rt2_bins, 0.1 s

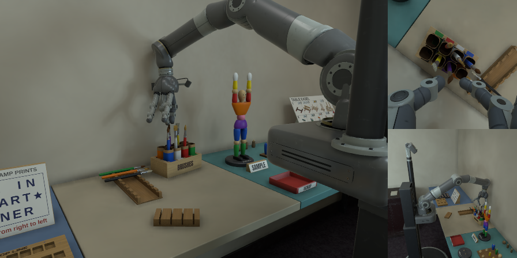R 721 170 220, -10 -2 -99, -71 70 6, 25, tips 0 -25 176, 30 122 159, 0 23 178, -30 123 159. Base. Camera -312 593 403, 87 -45 -20, -46 -89 0

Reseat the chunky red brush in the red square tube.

0 128 128 128 128 128 128 214 128 128 128 128 128 128 128 128 128 128 128 128 128 128 128
